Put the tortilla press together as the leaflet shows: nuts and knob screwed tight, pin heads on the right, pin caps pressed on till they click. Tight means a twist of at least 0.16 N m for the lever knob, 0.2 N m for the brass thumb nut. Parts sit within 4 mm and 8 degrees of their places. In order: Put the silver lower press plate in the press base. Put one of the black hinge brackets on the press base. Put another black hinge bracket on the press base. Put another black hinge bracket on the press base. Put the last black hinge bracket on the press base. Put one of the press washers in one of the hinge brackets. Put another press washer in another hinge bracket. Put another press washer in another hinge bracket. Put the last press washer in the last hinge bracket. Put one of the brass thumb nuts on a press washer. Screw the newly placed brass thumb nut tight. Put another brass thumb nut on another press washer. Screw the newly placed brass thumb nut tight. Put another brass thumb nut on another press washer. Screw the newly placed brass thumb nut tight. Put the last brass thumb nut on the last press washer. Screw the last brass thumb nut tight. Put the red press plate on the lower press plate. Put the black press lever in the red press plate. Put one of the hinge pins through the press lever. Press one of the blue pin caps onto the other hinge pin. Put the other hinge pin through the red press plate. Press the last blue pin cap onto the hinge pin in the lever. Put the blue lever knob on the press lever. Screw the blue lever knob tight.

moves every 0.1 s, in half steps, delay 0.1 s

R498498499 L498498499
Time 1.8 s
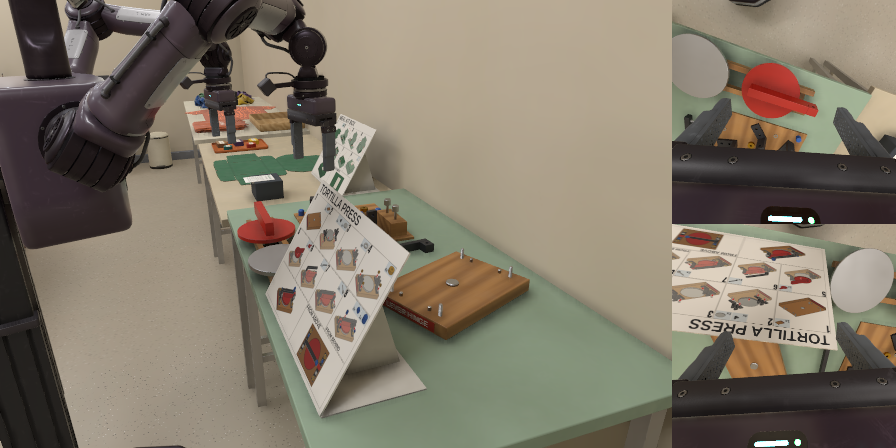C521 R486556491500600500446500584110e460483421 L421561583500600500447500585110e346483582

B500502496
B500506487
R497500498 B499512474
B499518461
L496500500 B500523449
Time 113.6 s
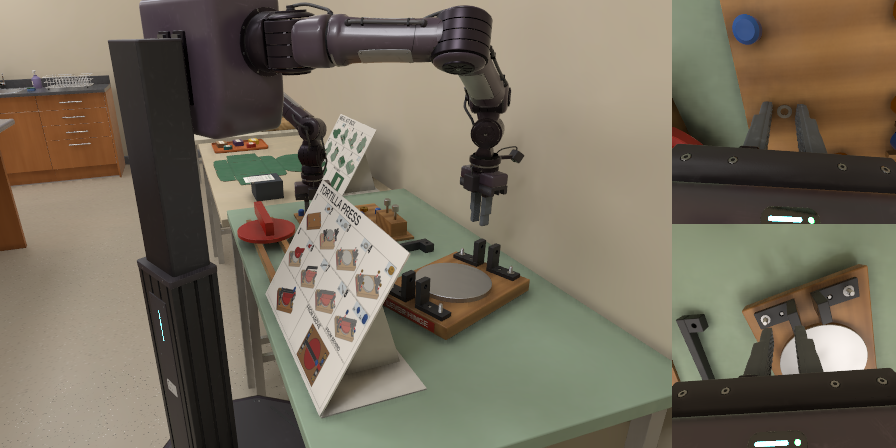C521 R582604527500600500542500409022e549499470 L478636617499600500599501514025e426519640

hold
L497500500500500500500
hold
hold
hold
hold
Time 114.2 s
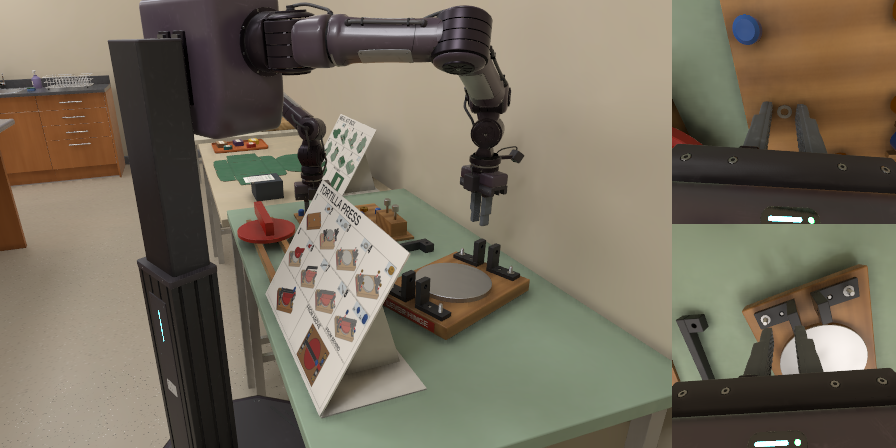C521 R582604527500600500542500409022e549499470 L478636617500600500599500514020e426519640

L497500500500500500495
hold
L497500500500500500495
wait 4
L497500500500500500510
L497498500500500500506
hold
hold
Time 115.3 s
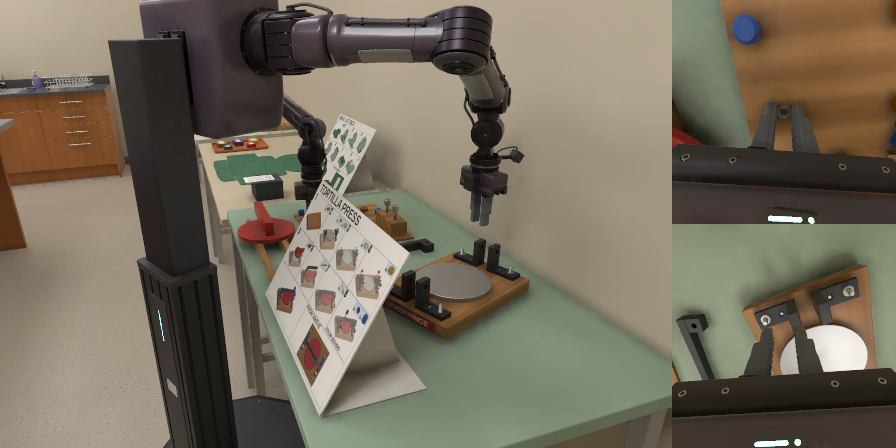C521 R582604527500600500542500409022e549499470 L478636617500600500599500514019e426519640

hold
hold
hold
hold
L497500500500492500500e508498497
L497498500500478500500
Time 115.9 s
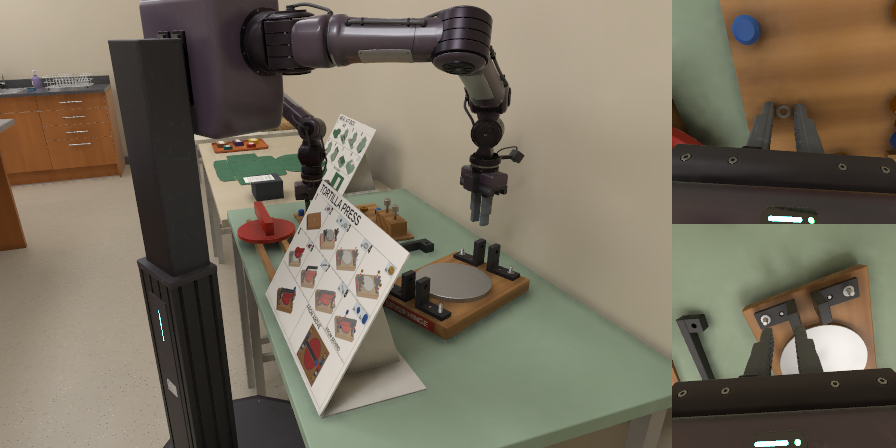C521 R582604527500600500542500409022e549499470 L478636617500600500599500516021e426518640

L497496500500466500500
L497496500500464500500
L497500500500472500500
L497502500
L497504500
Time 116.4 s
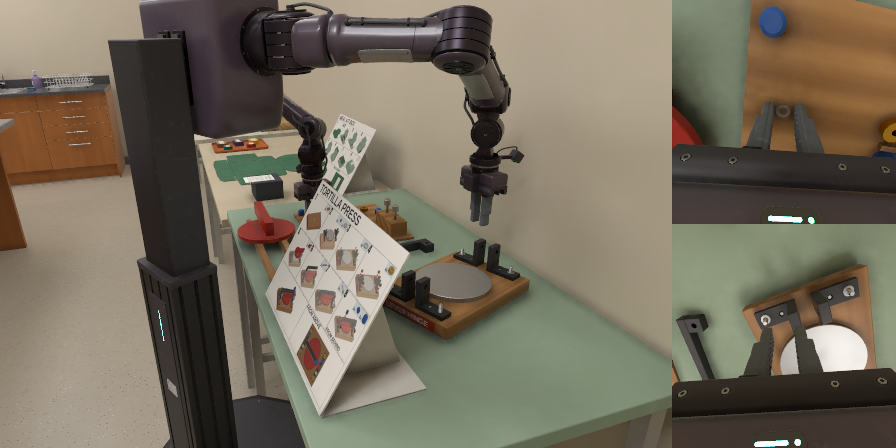C521 R582604527500600500542500409022e549499470 L478636617499600500592501540021e424520640

hold
hold
L497500500500500500495
hold
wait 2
L497500497500500500495
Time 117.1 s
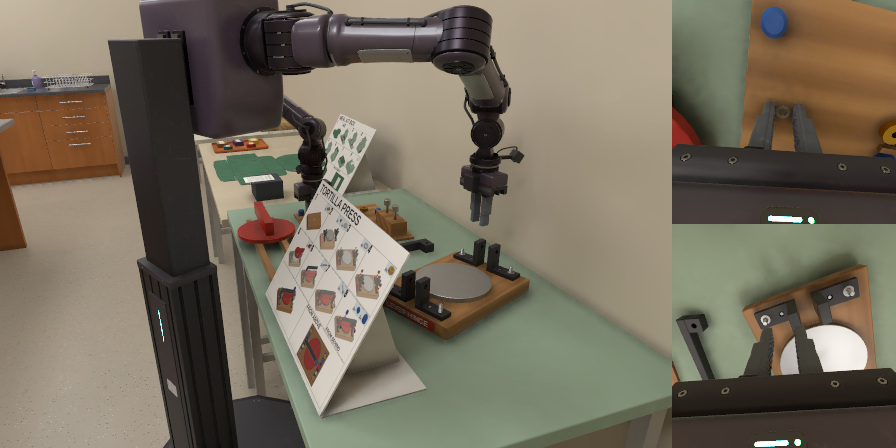C521 R582604527500600500542500409022e549499471 L478636617499600500592501540016e424520640

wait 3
L496500499500500500495
hold
L497500500
hold
hold
L497488500
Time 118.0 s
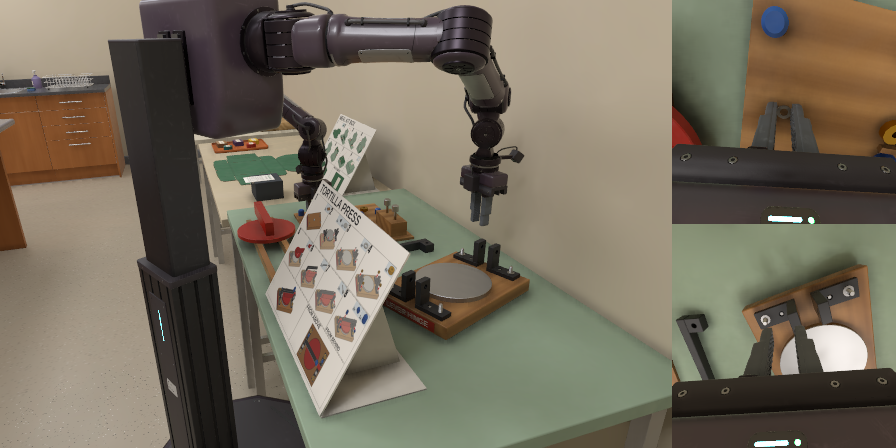C521 R582604527500600500542500409022e549499470 L478636617499600500592501540014e425520640

L497472500
L499448501
L499428499
L497420500e491458513
L497426500e492456512
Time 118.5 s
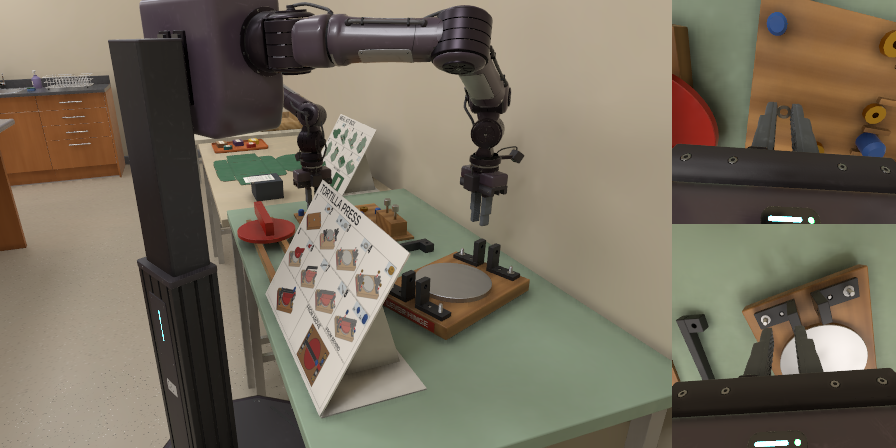C521 R582604527500600500542500409022e549499470 L478621617500600500592500540014e421512643

L497444500
R497498500 L497464500
L497482500
hold
hold
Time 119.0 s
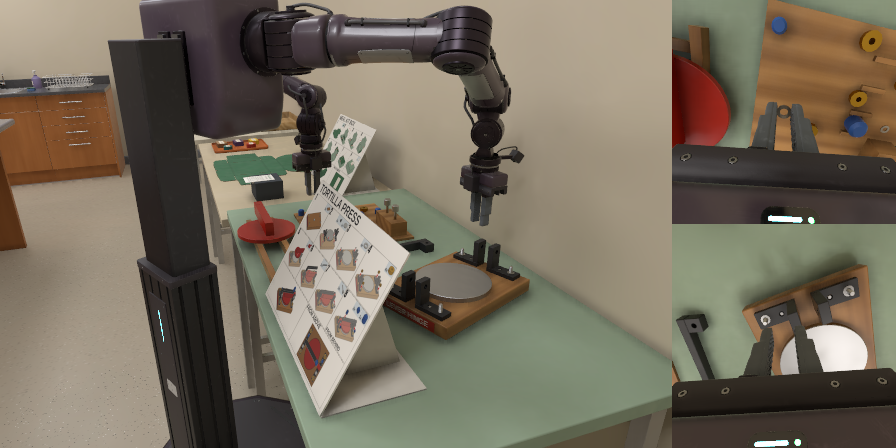C521 R582604527500600500542500409022e549499470 L478613617499600500591501540014e420508645

hold
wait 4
B500498497
B499492488
B498482475
B496473461
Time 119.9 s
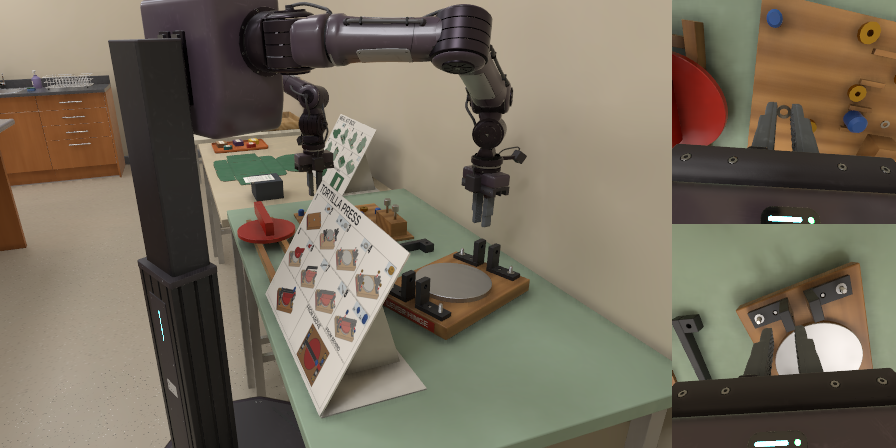C521 R583603520500600499539499408022e549499463 L483613613500600499593500537014e427508642

B495465450
R503504490502500501500 B494459440
R499500494 L499498494 B493454433
B491451429
B491450427
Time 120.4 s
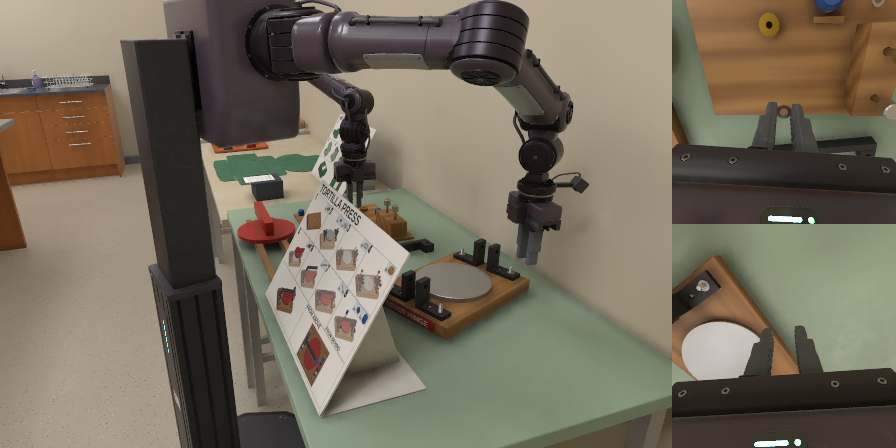C521 R592604462499600500516500401022e545499416 L516613576499600500599501514014e467508619

B491450426
B491452429
B492455434
B494460441
B495466450
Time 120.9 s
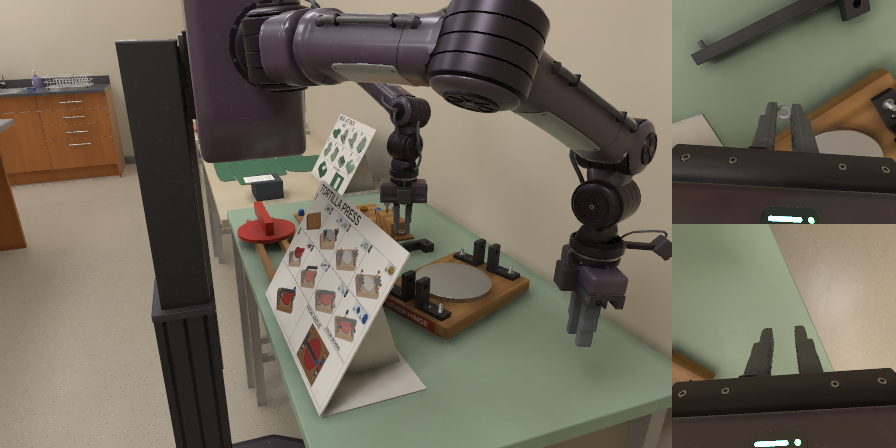C521 R584604398500600500490500400022e527499366 L540613528499600501599501488014e504508583

B496474462
B498483475
B499492488
hold
hold
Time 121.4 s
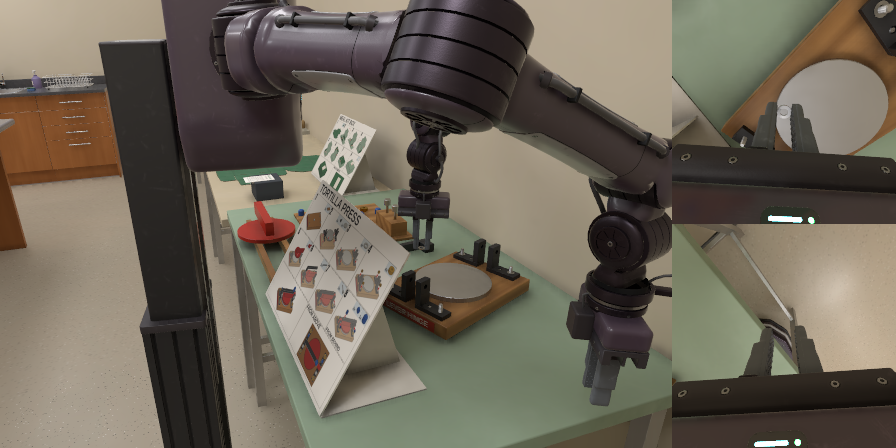C521 R578604379500600500482500402022e519499352 L545613512499600501598501480014e514508569

hold
hold
hold
hold
hold
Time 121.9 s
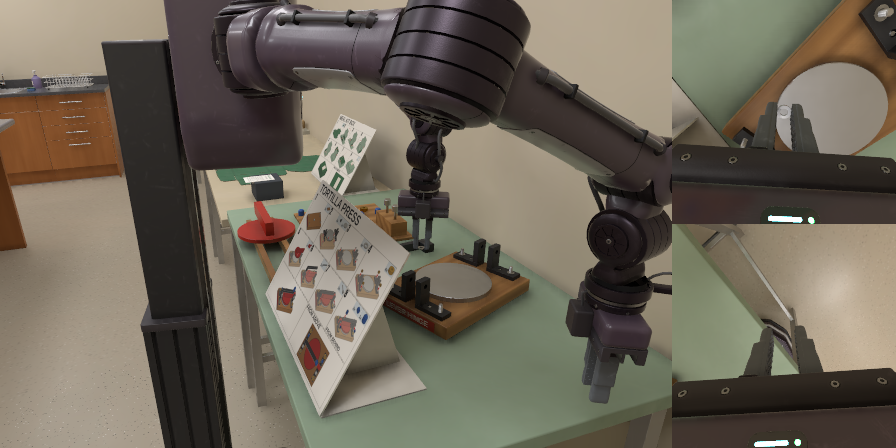C521 R579604379500600500482500402022e519499352 L545613512499600501598501480014e514508569

hold
L487502492
R498498502 L473506477500502500500
L455512456500508500500
L440518443500512500500
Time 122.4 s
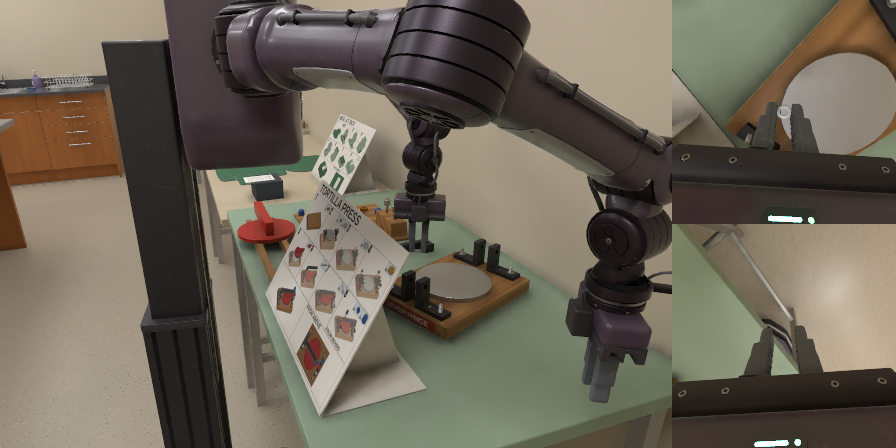C521 R579604380500600500482500402022e519499352 L542614509499600501598501479014e515509568

L431520435500512500500
L435518438498512500500
L451512456498508500500
L467508474500504500500
L483504488
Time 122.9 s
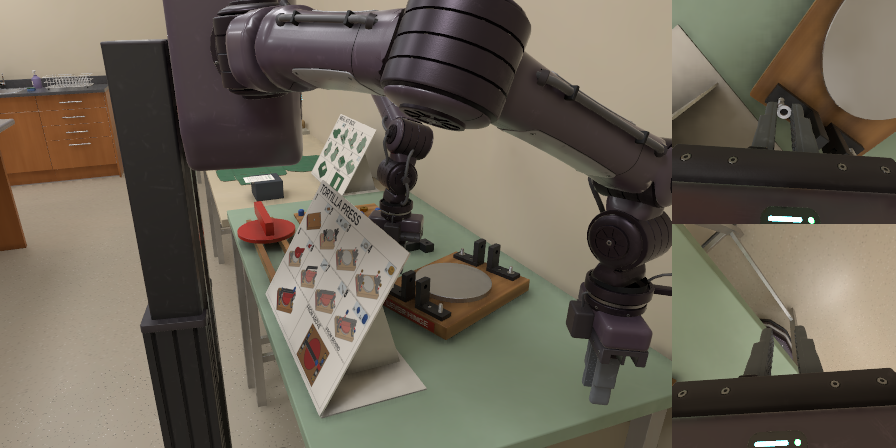C521 R578604379500600500482500402022e519499352 L526619492500600500595500469014e519516558

L492500497
hold
hold
L498500502
L500504504e502496498
L500508504
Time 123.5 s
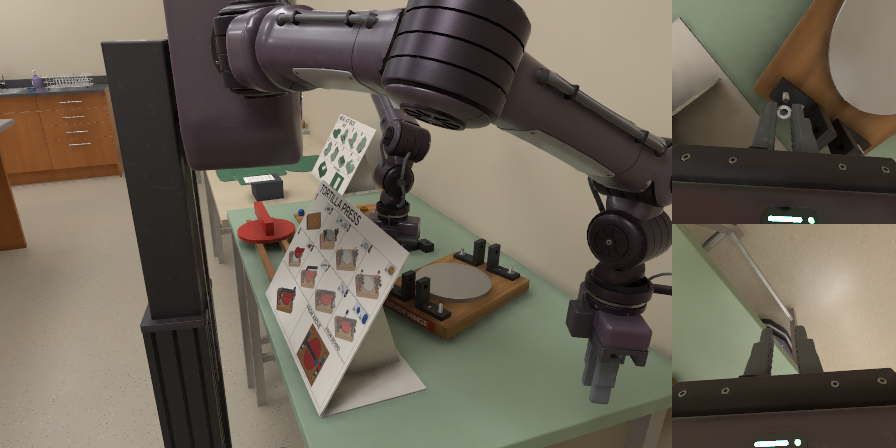C521 R579604379500600500482500402022e519499352 L526619492499600501595501469014e520516557

L502508504
L499510506
L499510506
L500510504
L500510502
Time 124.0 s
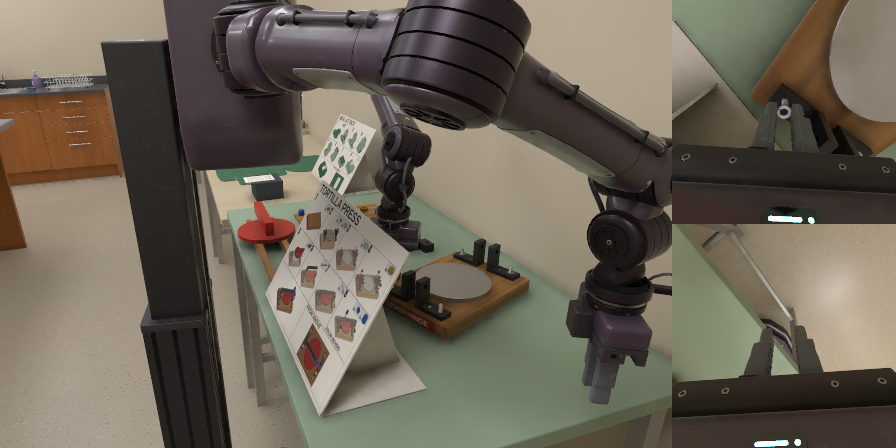C521 R579604379500600500482500402022e519499352 L526622493499600501595501469014e519517557

L498510502
L498510502498500498500
L498510502
L498510502
L498510502
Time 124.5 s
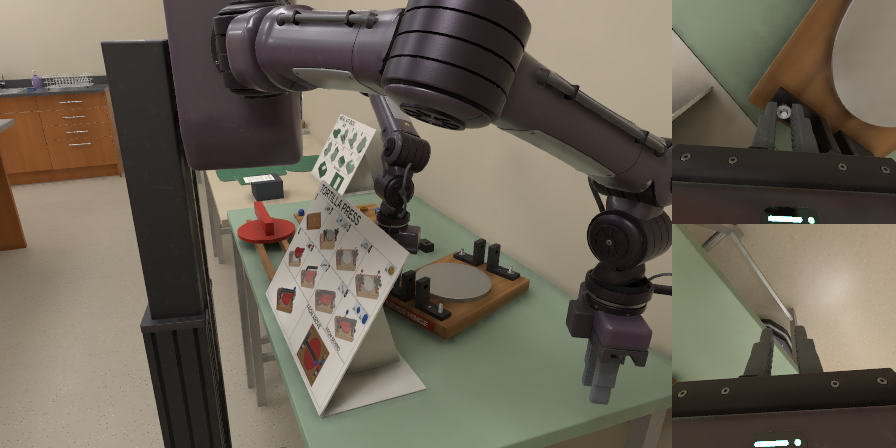C521 R579604379500600500482500402022e519499352 L526625493500600500595500469014e519519557

L498510502
L498508502
L498504502
L498502502
hold
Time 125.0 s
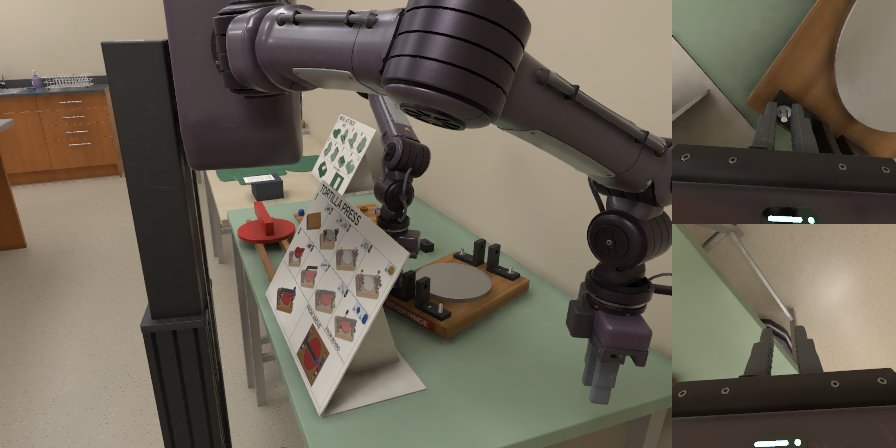C521 R579604379500600500482500402022e519499352 L526627493500600500595500469014e519520557

hold
L498500502500500500510
L498500502500500500508
hold
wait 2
L498500502500500500500
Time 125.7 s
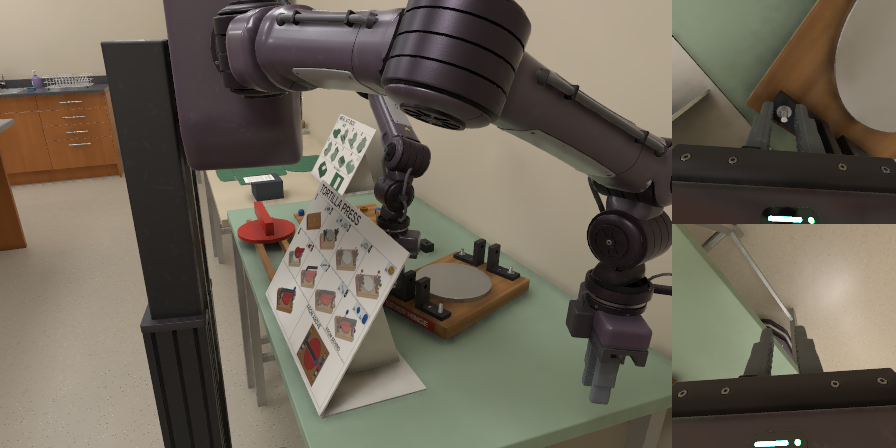C521 R579604379500600500482500402022e519499352 L526627493500600500595500469022e519520557

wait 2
L498484502
L498462502500500500503
L498434500500498500503
L498416504500496500503e505454511
L500418520500492500503e497448526
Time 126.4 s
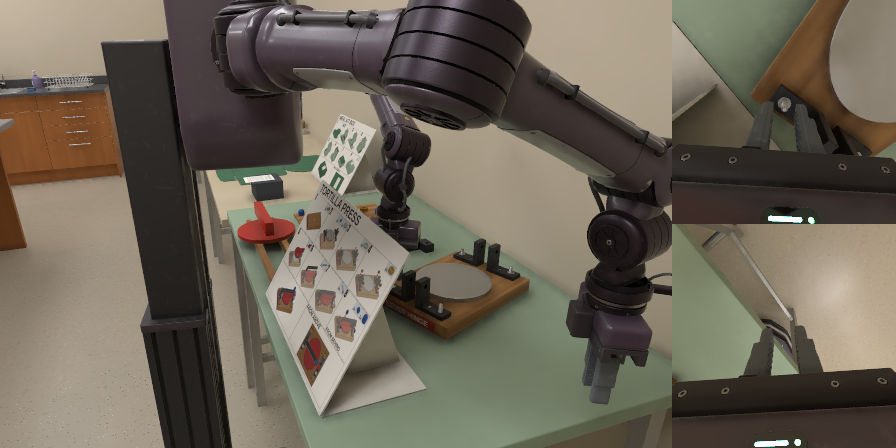C521 R579604379500600500482500402022e519499352 L526619493500600500595500469022e519516559

L501430540500488500503
L512452566500482500500
L522472587500478500500
L530486602500476500500
L533496609500474500500
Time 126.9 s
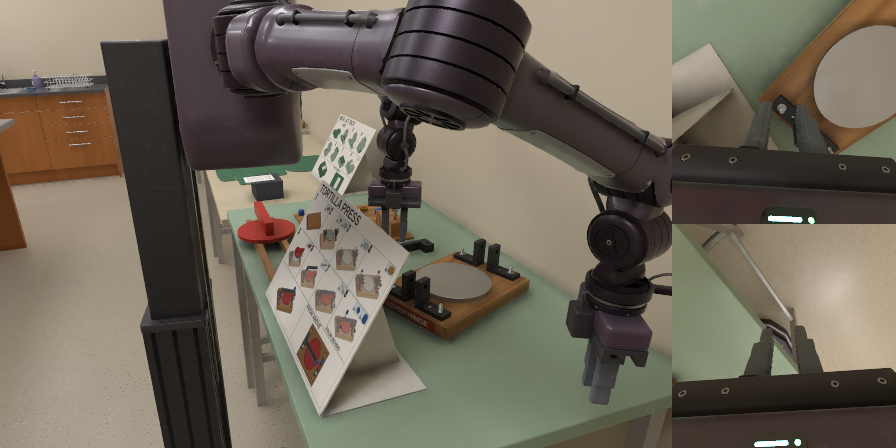C521 R579604379500600500482500402022e519499352 L529603506500600500599500483025e512505572

L535500611500472500500
L533500611500472500500e442486547
L531498612500472500500e447484538
L527498614500472500500
L519498615502472500500
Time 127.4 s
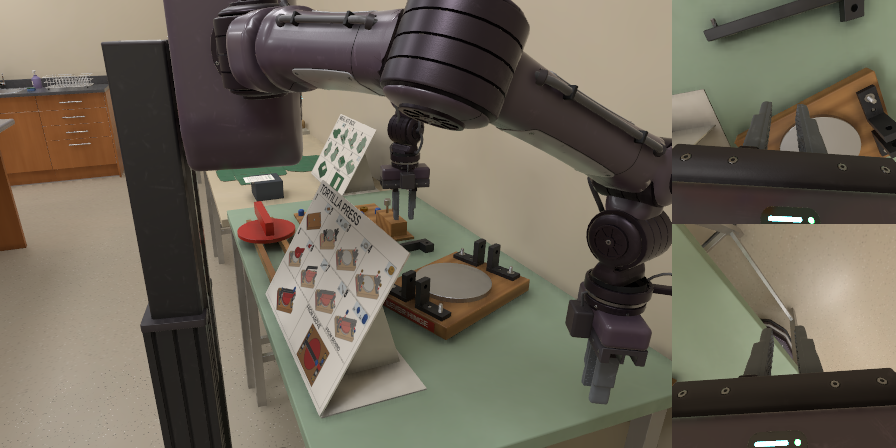C521 R579604379500600500482500402022e519500352 L539602540500600499599500512025e491501589

L510500616502472500500
L502500615500472500500
L496500614500472500500
L488498615500472500500e458494515
L482498615500472500500e462490512
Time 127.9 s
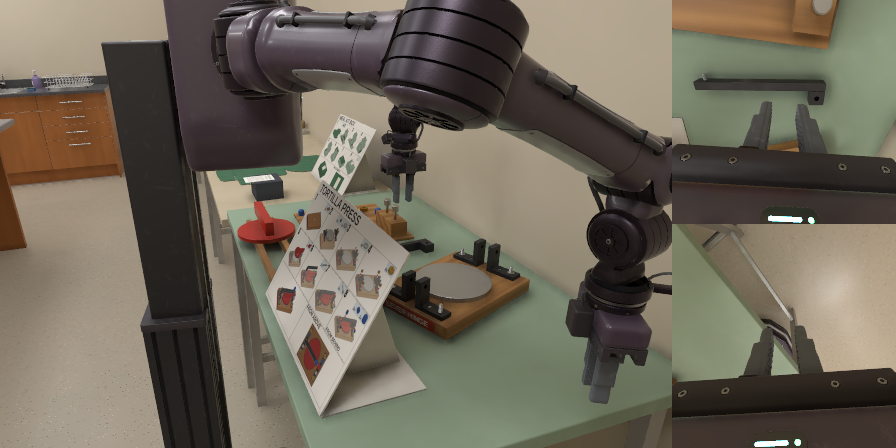C521 R578604380500600500482500402022e519499352 L540603572500600500593501538025e476501595

L479500612502472498500e466498512
L477500612502472498500
L475502612500472500500
L473508610500472500500
L476528598502476500500
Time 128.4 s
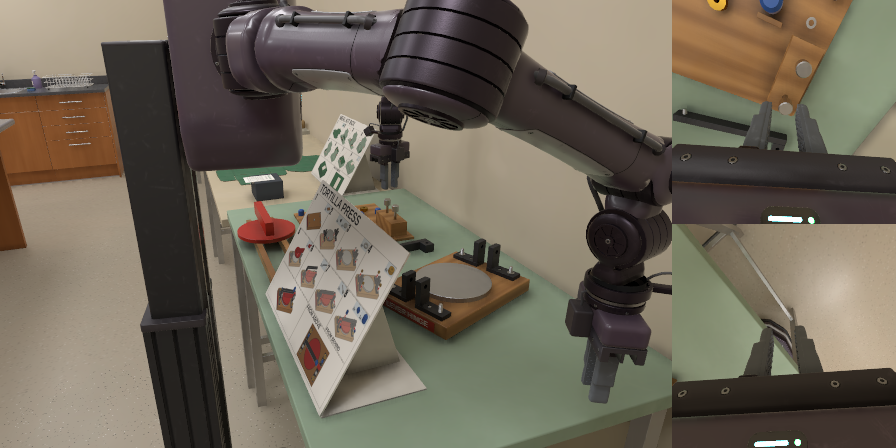C521 R578604380500600500482500402022e519500352 L534603600500600499581500559025e468501597

L484546583502478500500
L493566560502484500500
L499578538500490498500
L500566518500494498500
L497544506
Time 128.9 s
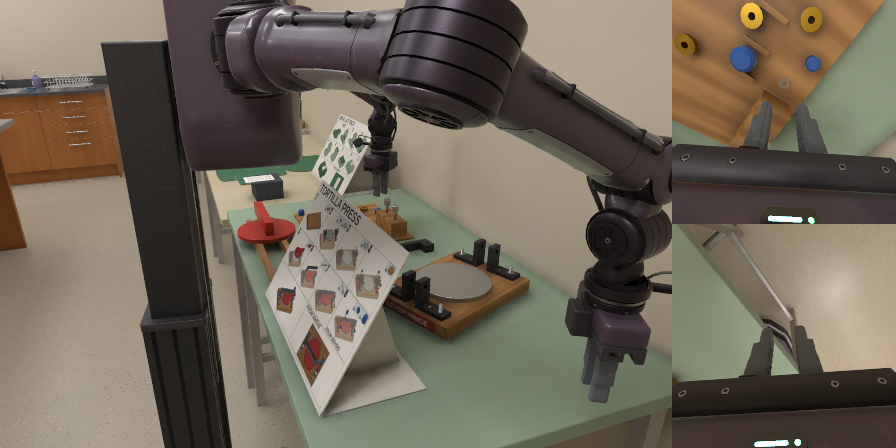C521 R579604380500600500482500402022e519500352 L531620621500600499569501573025e475508595

L498520498e521504492
Le515498496
hold
hold
hold
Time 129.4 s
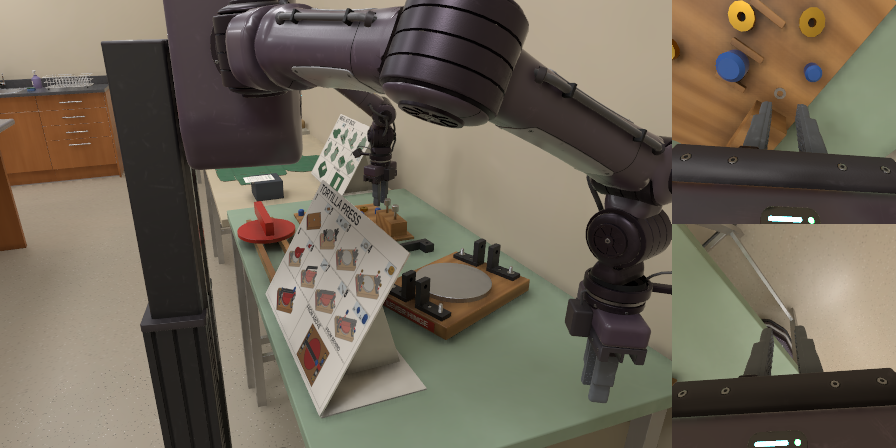C521 R579604380500600500482500402022e519499352 L531624621500600500568500573025e477508594

hold
hold
L498496496
hold
L498498498
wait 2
L496512498
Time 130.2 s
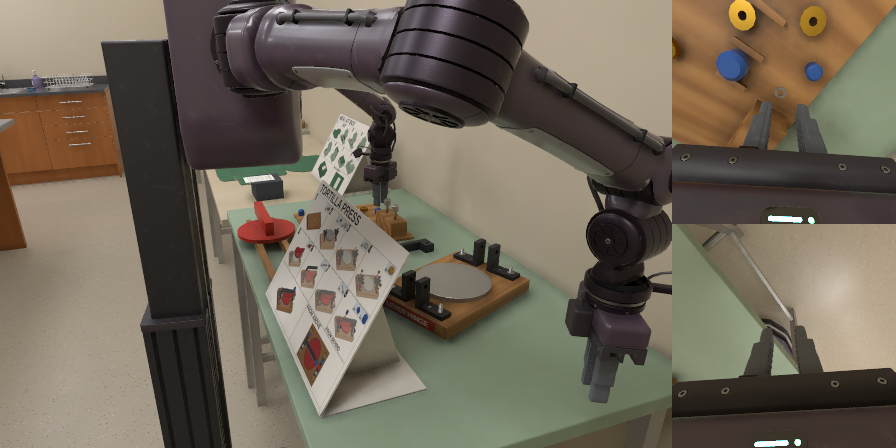C521 R578604380500600500482500402022e519499352 L531624621500600500568500573025e477508594

L493524495
L493536495
L496540498
L496536498
L496528498
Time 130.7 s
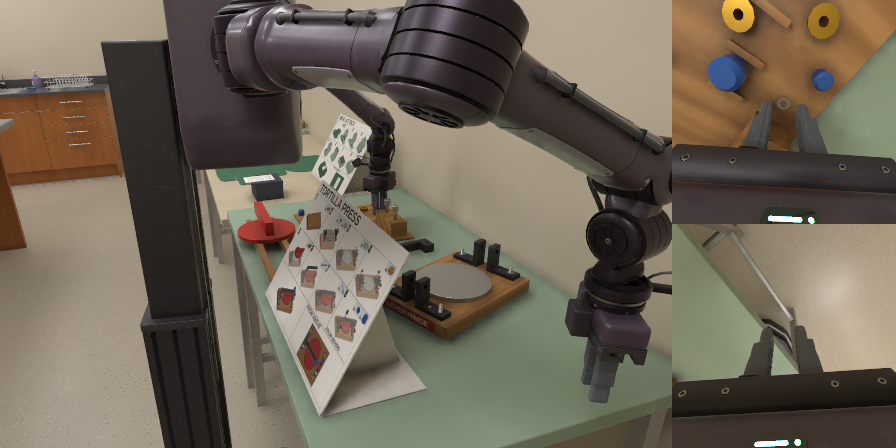C521 R579604380500600500482500402022e519499352 L530633620500600500568500573025e480513592

L498518498
L498510500
hold
hold
hold
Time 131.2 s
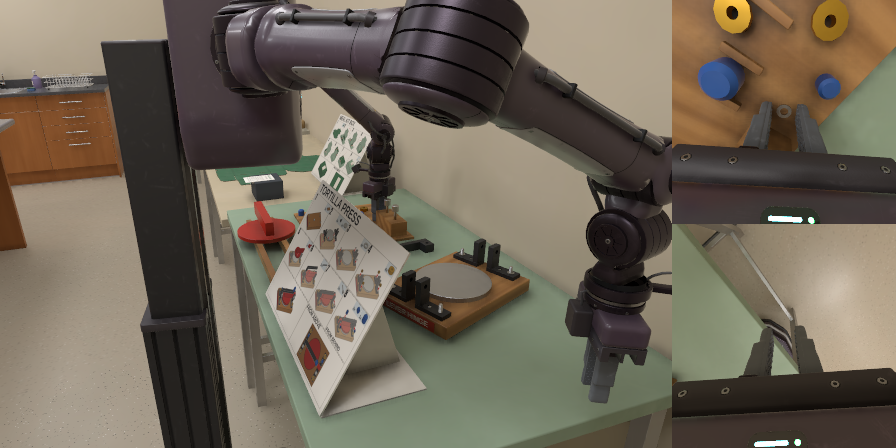C521 R579604380500600500482500402022e519499352 L530636620500600500568500573025e481515591

L498500500500500500495
hold
hold
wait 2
L498500498500500500495
hold
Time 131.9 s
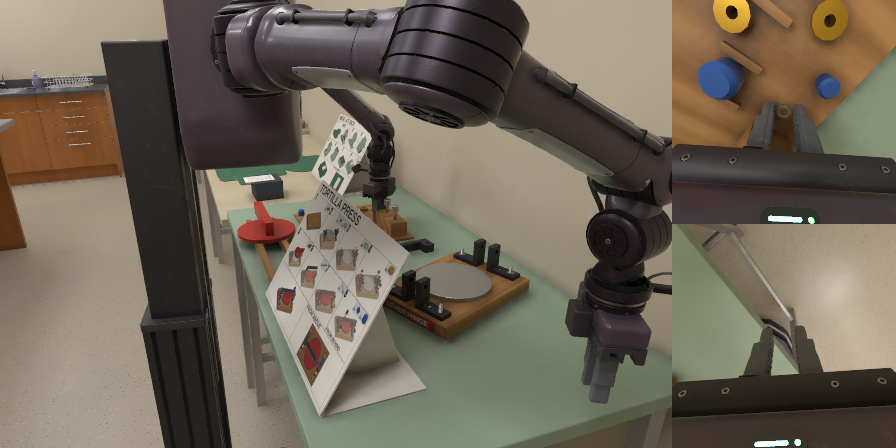C521 R578604380500600500482500402022e519499352 L530636620500600500568500573015e481515591

L498500500500500500495
hold
L498500500500500500495
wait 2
L498482498
L498460498
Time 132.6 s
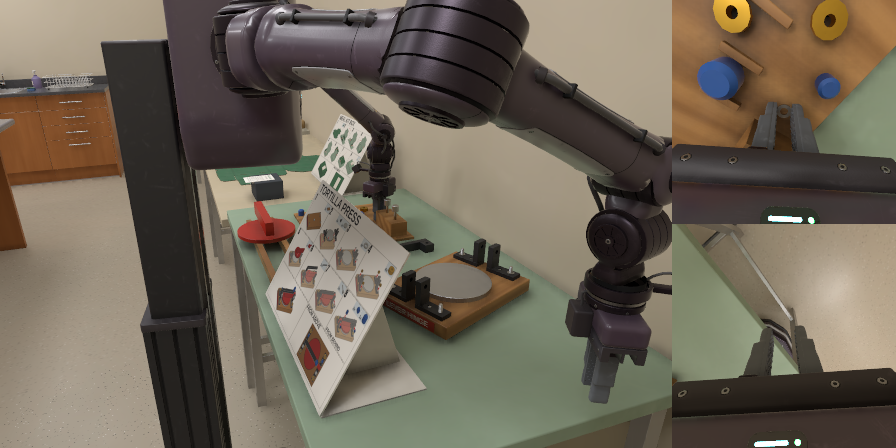C521 R578604380500600500482500402022e519499352 L530636620500600500568500573014e482516591

L498426500
L496404498500502500500
L497400488500506500500
L500412470500510502500
L504434434500518502500
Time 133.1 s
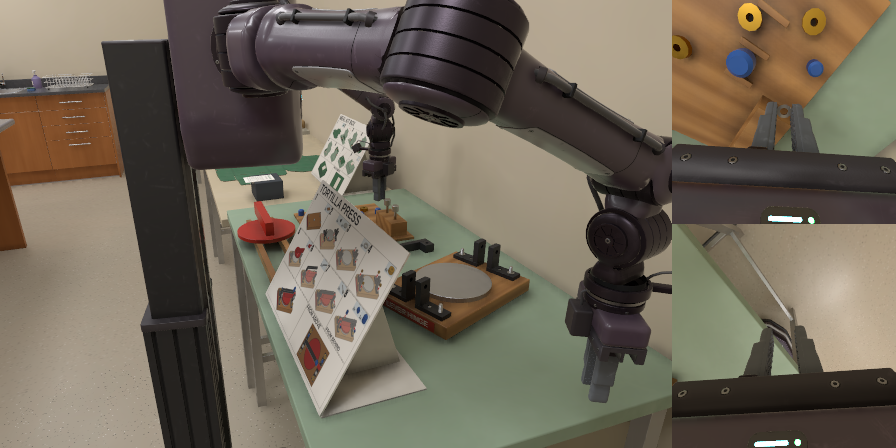C521 R578604380500600500482500402022e519499352 L530617619501600500570499572014e471505596

L508458402500524502500
L510478384500528500500e506488503
L510490380498530500500
L508496378498530500500
L506500378500530500500
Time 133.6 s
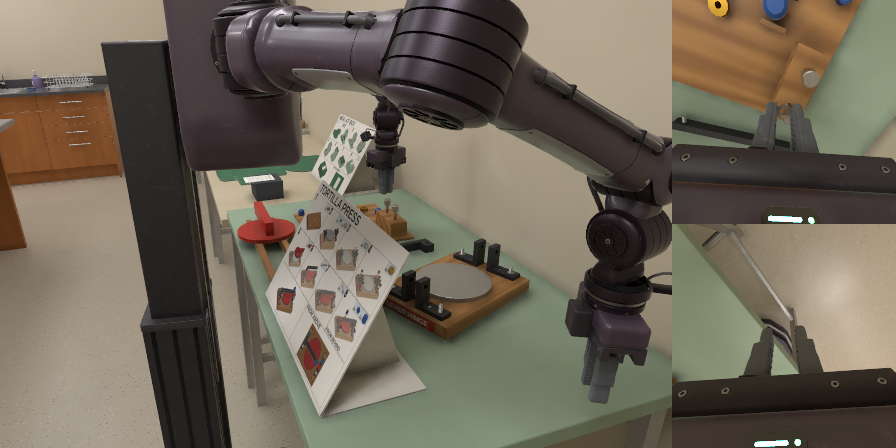C521 R579604380500600500482500402022e519500352 L533606591500600500586500552014e469501597

L508500380500528500500
L510498380498528500500
L510498378498530500500e569500476
L508498378500530500500
L508498378500530500500
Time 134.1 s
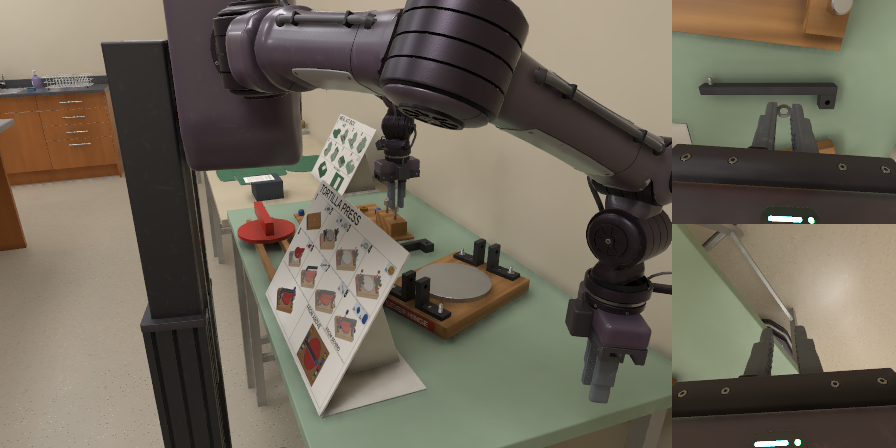C521 R579604380500600500482500402022e519499352 L537606557500600500597500526014e484502592

L508500380500530500500
L508500382498530500500e583510445
L508500382498530500500e584504438
L508498382500530500500
L508498382500530500500
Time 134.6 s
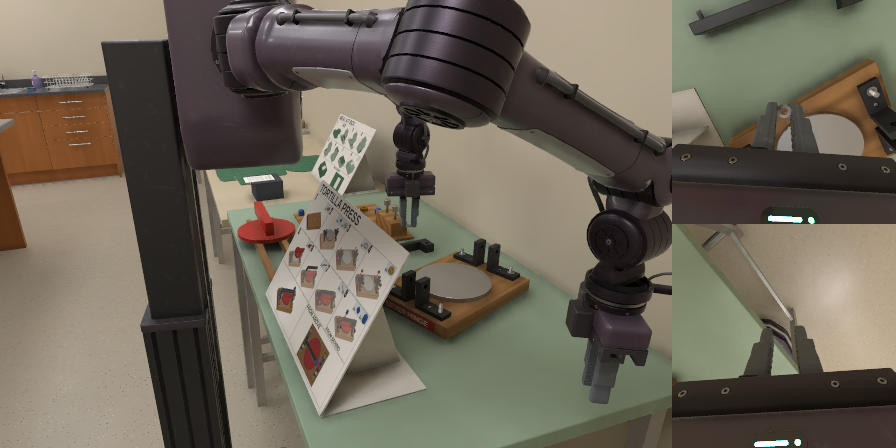C521 R579604379500600500482500402022e519500352 L541606524500600500600500497014e507504577

L508498380498530500500
L508498380498530500500
L510498382500528500500e558506400
L508500384500528500500e551504391
L508502384498528498500
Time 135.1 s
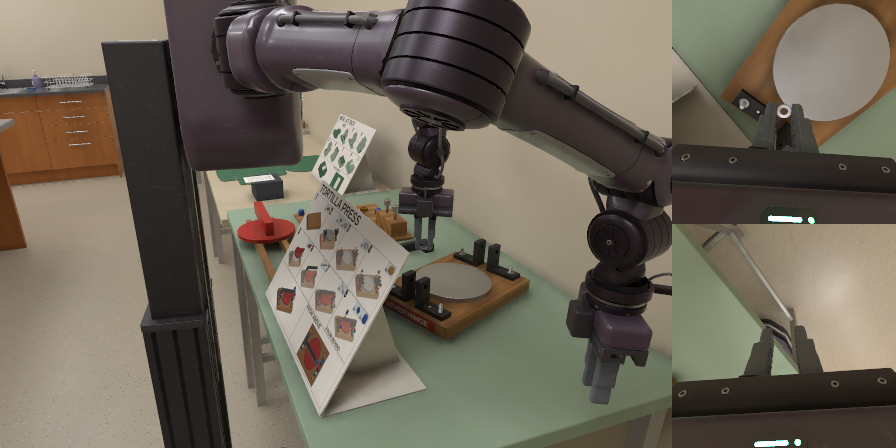C521 R579604379500600500482500402022e519499352 L545606491499600500595501469014e524507551

L507508388498524498500
L505530408500516500500
L504550434500510500500
L502552466498506498500
L499542490
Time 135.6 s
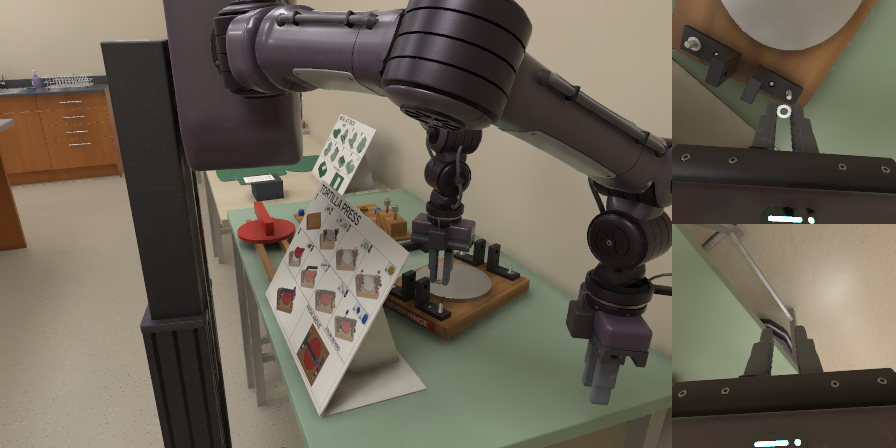C521 R579604379500600500482500402022e519499352 L547613467499600501589501454014e529512531

L498522502
hold
L500498502500500500500
hold
L498498500
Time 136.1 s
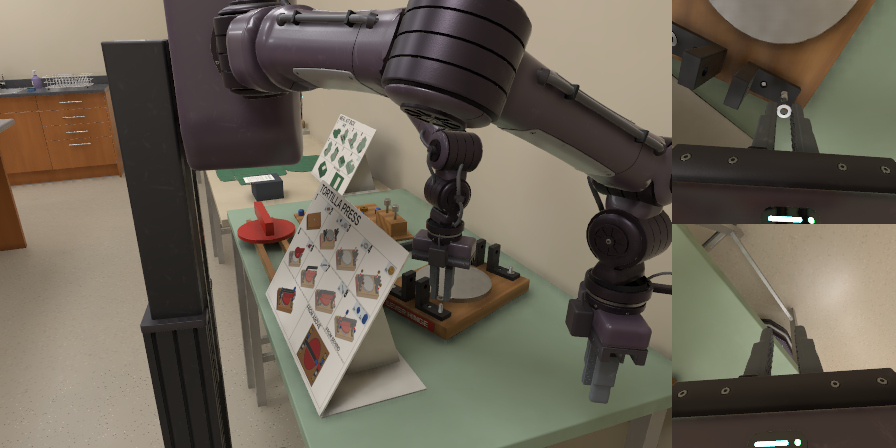C521 R579604379500600500482500402022e519499352 L547619465500600500588500453014e528516528

hold
hold
L496498503
L495498505
hold
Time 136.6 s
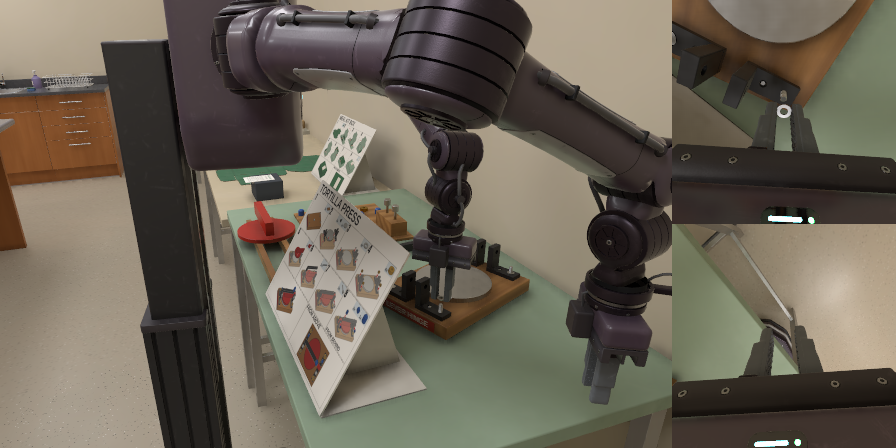C521 R579604379500600500482500402022e519499352 L547619465500600500588500453014e528516528

hold
hold
L500502504
L500506504
L499508506
L499508506
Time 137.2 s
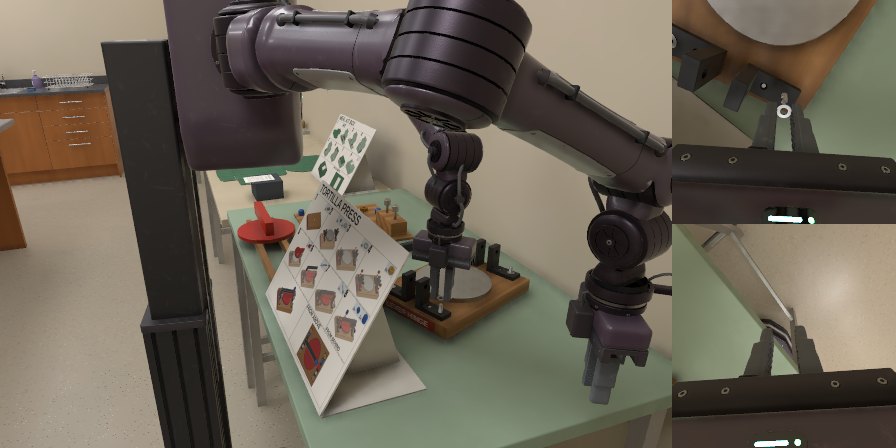C521 R579604379500600500482500402022e519499352 L548620466500600500588500453014e528516529

L499510506
L498510504
L498510504
L498510502
L498510502
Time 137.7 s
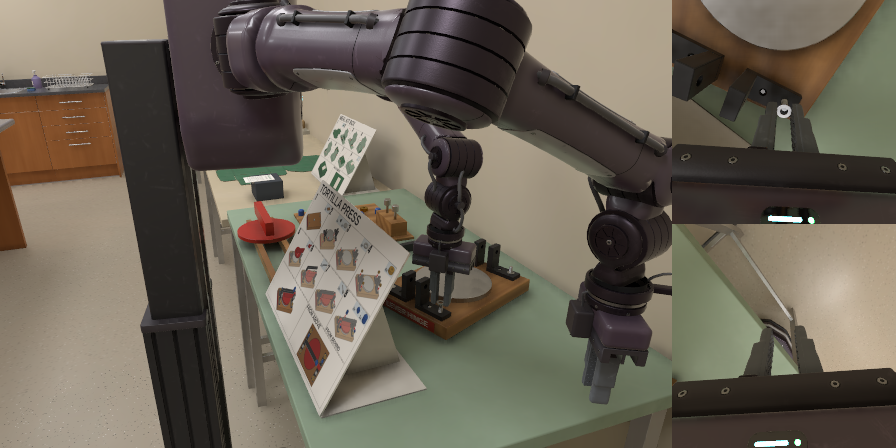C521 R579604379500600500482500402022e519499352 L548623467500600500588500453014e528518528

L498508502
L498508502
L498510502
L498510502
L498510502
